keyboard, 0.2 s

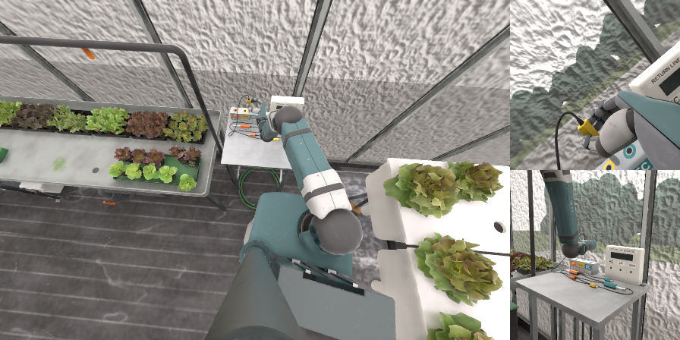R -29 775 716, -79 10 61, 61 -5 79, 17, tips 15 31 124, 24 63 125, 6 64 124. Camera 943, 0 93 36, 100 0 0

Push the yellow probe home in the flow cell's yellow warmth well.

> a1 f3 x15
